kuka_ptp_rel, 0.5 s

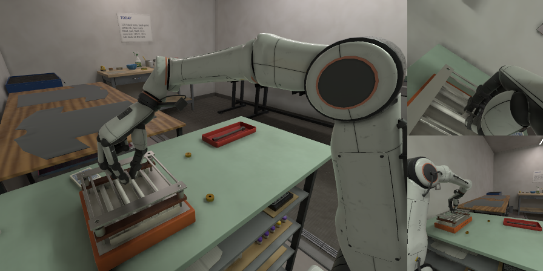R joints -10 12 88 17 88 -111, 560 248 139, -1 8 -100, 8 99 8, 0, tips 22 55 176, 35 75 178, 9 77 177, -14 61 79, -31 59 73. Torso joints 351. Base. Camera 57 355 468, 73 -53 -42, -60 -80 -2

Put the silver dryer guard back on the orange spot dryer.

PTP_REL {A1 -0.04, A2 0.22, A3 1.08, A4 0.75, A5 -1.26, A6 -0.39}
SET_thumb({thumb_x -4.6, thumb_y -30.4, thumb_z 12.1})
SET_index({index_x 4.6, index_y 14.7, index_z 6.2})
SET_middle({middle_x 1.4, middle_y 12.9, middle_z 6.8})
